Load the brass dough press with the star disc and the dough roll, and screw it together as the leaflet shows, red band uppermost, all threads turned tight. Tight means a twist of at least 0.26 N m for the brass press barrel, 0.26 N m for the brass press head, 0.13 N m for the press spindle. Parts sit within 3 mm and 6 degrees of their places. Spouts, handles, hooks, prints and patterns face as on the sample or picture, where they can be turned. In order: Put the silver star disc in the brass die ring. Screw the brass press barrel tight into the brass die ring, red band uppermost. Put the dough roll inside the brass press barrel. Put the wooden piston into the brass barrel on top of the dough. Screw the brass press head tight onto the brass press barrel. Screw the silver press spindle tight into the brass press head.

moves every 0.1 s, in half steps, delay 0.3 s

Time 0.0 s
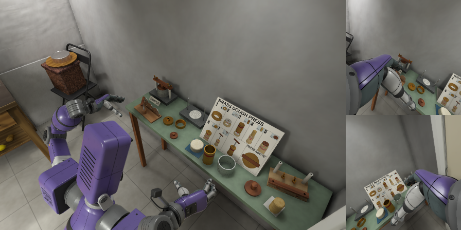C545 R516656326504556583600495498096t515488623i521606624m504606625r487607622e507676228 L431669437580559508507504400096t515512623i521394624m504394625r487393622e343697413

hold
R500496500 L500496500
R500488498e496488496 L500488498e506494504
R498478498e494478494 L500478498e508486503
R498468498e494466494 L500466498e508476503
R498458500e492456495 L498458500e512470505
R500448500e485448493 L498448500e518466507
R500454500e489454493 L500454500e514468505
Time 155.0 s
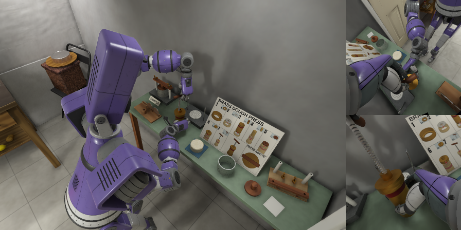C545 R509734472487553584599501515054t515512624i524581625m506581625r490543556e493706353 L509682472472589535466457583011t515468624i524442625m507442624r490457556e445633472

L498494500
L498486500
L498482500
L500484500
L500490500t504475491m499511495
hold
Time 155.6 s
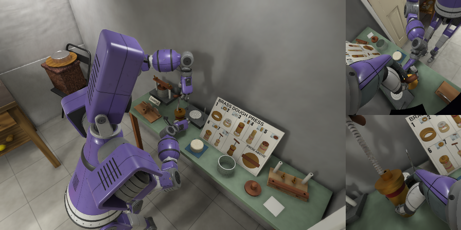C545 R509734472487553584599500515054t515512624i524581625m506581625r490543556e493706353 L509680472472589535466457583010t514466624i524441625m507440625r490457556e445632472

hold
hold
L500502500500500498500
L500504500500500496500
L498506500499500492500e482498507
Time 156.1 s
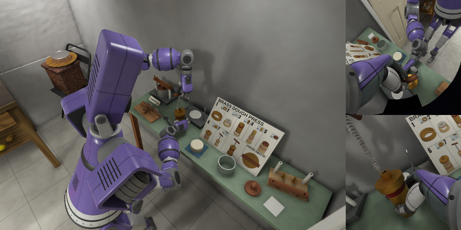C545 R509734472487553584599500515054t515512624i524581625m506581625r490543556e493706353 L509678472472589535466457583010t514466624i524441625m507440625r490457556e445631472

L498506500499500490500
L496504500499500490500
L498504500499500492500
Lt504475490
hold
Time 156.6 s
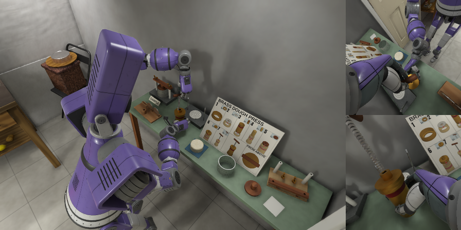C545 R509734472487553584599500515054t515512624i524581625m506581625r490543556e493706353 L508680472478591535463459584010t514466624i524441625m507440625r490457556e441631474

hold
L500504502498500498500
L502506502
L500508502498500498500
L500508498
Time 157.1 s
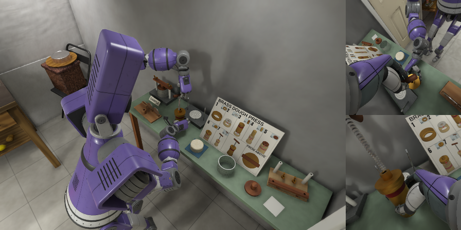C545 R509734472487553584599501515054t515512624i524581625m506581625r490543556e493706353 L508680472480592534462460584010t515466624i524441625m507440625r490457556e440632474

L500510500t505475489m498511494
L500510500
L500512500
L500512500
hold
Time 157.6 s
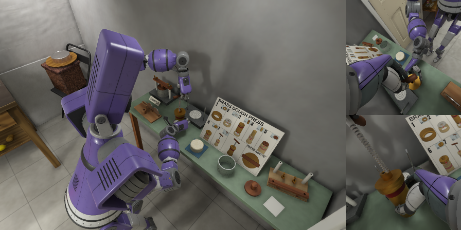C545 R509734472487553584599500515054t515512624i524581625m506581625r490543556e493706353 L509682473480592533462462584010t516466624i524441625m506440625r490457556e440633475

hold
hold
L500504500
L500506500
L500506500500508500500
L498502500500518500500
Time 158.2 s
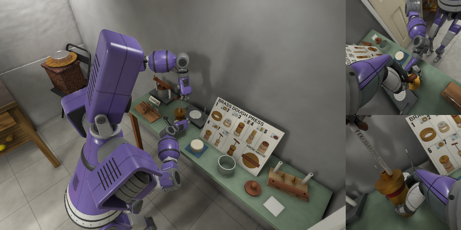C545 R509734472487553584599500515054t515512624i524581625m506581625r490543556e493706353 L509684472480592533462462584010t516466624i524441625m506440625r490457556e440634475

L498500498500530500500
L498500498502538500500
L498500500502540498500
L496500500500542500500e506494498
L496500500500542500500
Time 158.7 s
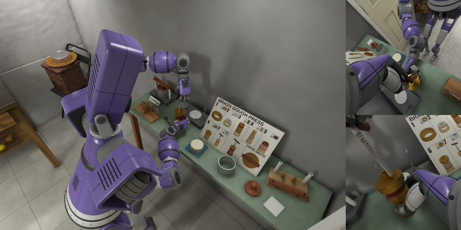C545 R509734472487553584599500515054t515512624i524581625m506581625r490543556e493706353 L508685472487592536478462590010t516466624i524441625m506440625r490457556e441635474

L496500500500542500500
L496500500500540500500t503475491i497513495m500510496
L496500500500540500500
L496500500502542500500
L496500502502542500500
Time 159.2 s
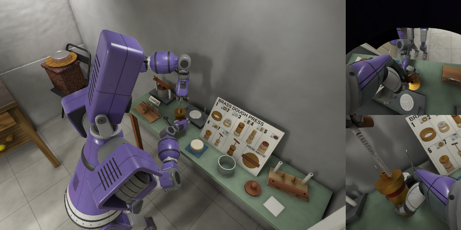C545 R509734472487553584599500515054t515512624i524581625m506581625r490543556e493706353 L508685473502592538512462592010t516466624i524441625m506440624r490457556e442634474

L498500502500542500500
L498500502500540502500
L498500500500532502500e502494498
L498500500500524500500
L498500502500514500500
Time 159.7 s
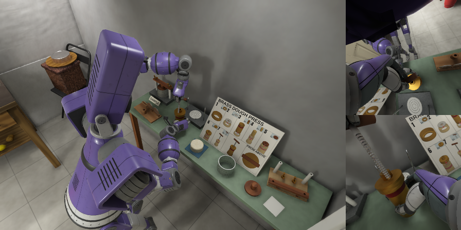C545 R509734472487553584599500515054t515512624i524581625m506581625r490543556e493706353 L508685473515592536542461582010t516466625i523440625m507440625r490457556e443635474

hold
L500500500
hold
hold
L500496500
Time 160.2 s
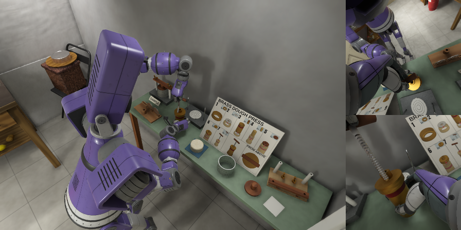C545 R509734472487553584599501515054t515512624i524581625m506581625r490543556e493706353 L508685473519592533554462575010t516466625i523440625m507440625r490457556e443634473

L500494500
L500488500
L500482500
L500478498
L500480498
L500484500
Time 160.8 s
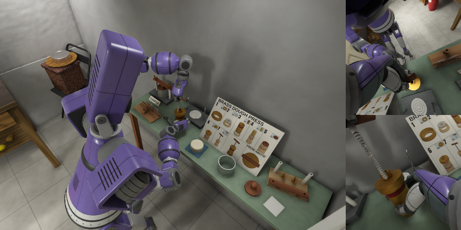C545 R509734472487553584599501515054t515512624i524581625m506581625r490543556e493706353 L508683473519592533554462575010t516466625i523440625m507440625r490457556e443633473

L498490500
hold
L500498500t502475489i499512495
hold
hold
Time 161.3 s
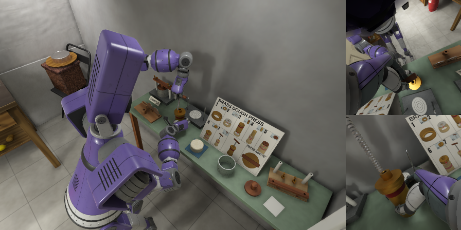C545 R509734472487553584599501515054t515512624i524581625m506581625r490543556e493706353 L507679473519592533554462575010t516466625i523440625m507440625r490457556e443632473

L500500500502486498500
L500500500504470498500
L502500500504464498500
L502500498504464498500e496496502
L502500498504464498500
